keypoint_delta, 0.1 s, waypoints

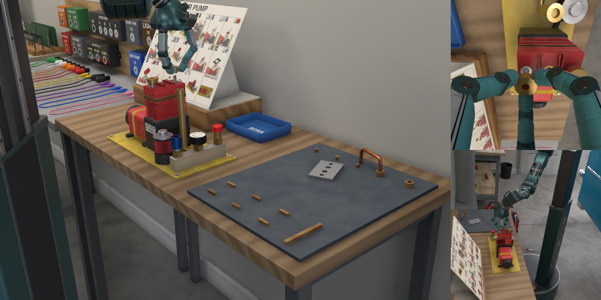R -136 263 1206, 0 100 0, -99 0 -14, 20, tips 0 -18 152, 16 9 152, -16 9 152. Base. Camera 468, -1 38 93, 100 3 0

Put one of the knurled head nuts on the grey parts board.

R525492467486500498514500501t500510496i488493494m513493493 B500500500
